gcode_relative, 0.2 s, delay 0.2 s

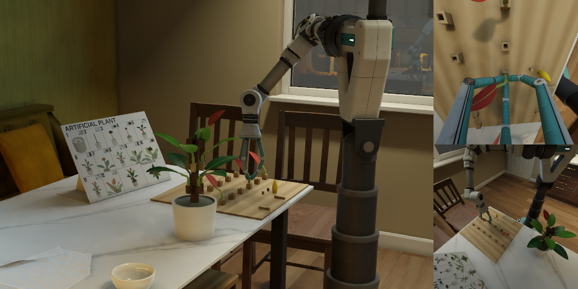R 236 -531 56, 4 19 -98, -42 89 16, 5, tips 0 -9 199, 8 5 199, -7 4 199. Base. Camera 656 1736 698, -13 -97 -22, -99 13 1

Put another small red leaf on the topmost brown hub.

G91 G1 X0.4 Y0.6 Z8.7 A0.0 B0.0 C0.0 S0.0
